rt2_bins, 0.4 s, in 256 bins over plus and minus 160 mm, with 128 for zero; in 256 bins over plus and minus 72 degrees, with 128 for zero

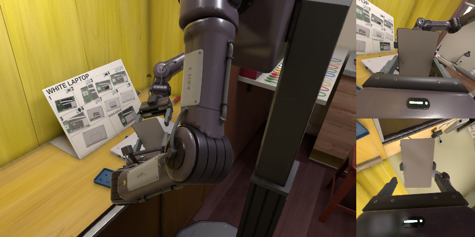R 303 94 976, -42 90 -14, -87 -35 35, 102. L 267 135 953, 42 -91 5, -84 -36 41, 90. Base. Camera -160 725 1501, 42 -73 -54, -85 -52 5

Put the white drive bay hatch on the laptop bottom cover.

0 128 129 128 128 128 128 19 128 139 115 123 121 128 55 128 128 128
